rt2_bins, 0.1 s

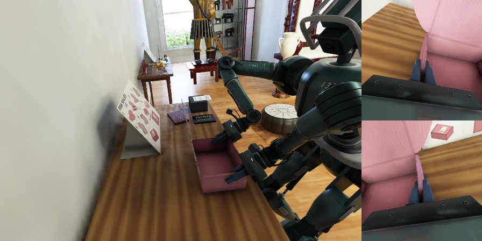R 471 -119 836, 87 -7 -49, -7 -100 0, 8. L 490 120 836, 86 -6 -50, -7 -100 0, 8. Base. Camera 702 646 1379, -10 -88 -47, -98 16 -8

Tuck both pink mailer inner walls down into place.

0 128 128 128 128 128 128 255 128 128 128 127 128 128 255 128 128 128
